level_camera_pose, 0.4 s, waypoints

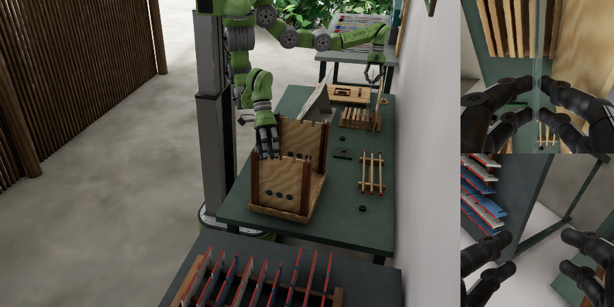R 100 732 1136, 9 82 -57, -13 57 81, 46, tips 18 -31 147, 18 31 147, -18 31 147, -18 -31 147. L 711 838 1981, -13 94 -32, 94 2 -33, 1, tips 18 7 146, 18 -10 147, -18 -10 146, -18 7 146. Base. Camera 1085, -2 54 84, 100 4 0
R525683534509582443487557581046t500500500i500500500m500500500r500500500 L678710745487594468594502467001t500500500i500500500m500500500r500500500 B500500500

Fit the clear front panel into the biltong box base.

L678705746487594468594502467000t500469479i500544467m500543468r500459468
